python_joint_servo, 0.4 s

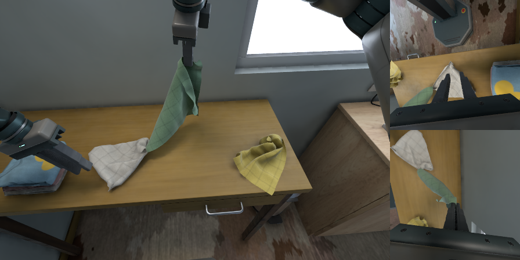R joints 105 20 -82 102 -94 97 3, 629 -27 1148, 36 0 -93, 92 -20 35, 2. L joints 106 74 -114 131 -78 63 51, 431 291 945, -1 -38 -93, 0 93 -38, 30. Torso joints 698. Base. Head -5 49. Camera 133 -5 1420, 65 -5 -75, -8 -100 0
right.servo_j([1.836, 0.348, -1.432, 1.780, -1.648, 1.686, 0.047])
right.gripper.move(0.002)
left.servo_j([1.853, 1.292, -1.985, 2.278, -1.365, 1.103, 0.895])
left.gripper.move(0.030)
torso.move(0.698)
base.move(0.000, 0.000, 0.000)
head.move(-0.081, 0.851)

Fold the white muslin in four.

right.servo_j([1.838, 0.353, -1.437, 1.785, -1.663, 1.686, 0.034])
right.gripper.move(0.000)
head.move(-0.082, 0.851)
